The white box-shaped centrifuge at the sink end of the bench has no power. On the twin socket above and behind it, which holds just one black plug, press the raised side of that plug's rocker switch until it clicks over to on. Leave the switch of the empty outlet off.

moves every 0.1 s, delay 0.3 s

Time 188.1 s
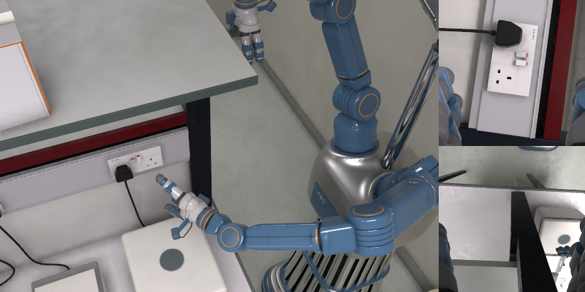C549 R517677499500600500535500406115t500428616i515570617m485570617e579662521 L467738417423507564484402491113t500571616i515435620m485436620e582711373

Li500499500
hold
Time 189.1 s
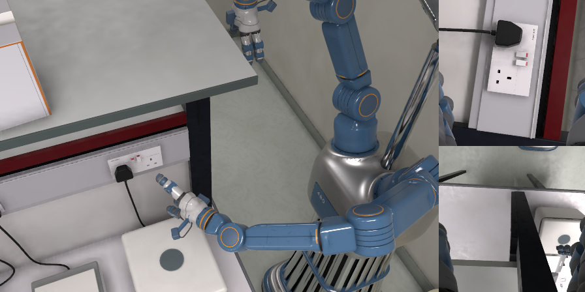C549 R517677499500600500535500406115t500428616i515570617m485570617e579662521 L467738417423507564484402491115t500572616i515429617m485430617e582711373

done
